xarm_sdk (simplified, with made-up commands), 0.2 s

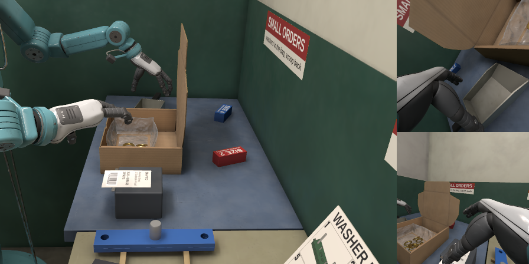R 383 -295 212, 32 68 -66, 91 -2 42, 96, tips 15 -12 123, 21 106 124, 4 106 125. L 568 258 89, 8 18 -98, -92 39 0, 96, tips 15 14 122, 21 -106 124, 4 -109 124. Base. Camera 380 -1053 561, 25 87 -42, 97 -24 7
right.set_servo_cartesian([383.4, -295.2, 212.4, 147.3, -38.8, 110.8])
right.set_gripper_position(850)
right.move_thumb(15.0, -12.0, 123.1)
right.move_index(21.2, 105.6, 124.3)
right.move_middle(4.0, 106.3, 125.3)
left.set_servo_cartesian([568.4, 257.8, 88.7, -179.9, 11.3, -113.2])
left.set_gripper_position(850)
left.move_thumb(15.3, 14.4, 122.0)
left.move_index(21.0, -106.5, 123.9)
left.move_middle(3.8, -108.6, 124.3)
base.move(0.0, 0.0, 0.0)

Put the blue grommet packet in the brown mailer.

left.set_servo_cartesian([570.1, 269.1, 93.2, -179.7, 11.5, -113.2])
left.set_gripper_position(834)
left.move_thumb(15.3, 6.0, 124.0)
left.move_index(21.0, -98.0, 124.9)
left.move_middle(3.8, -99.6, 125.3)
base.move(0.0, 0.1, 0.0)
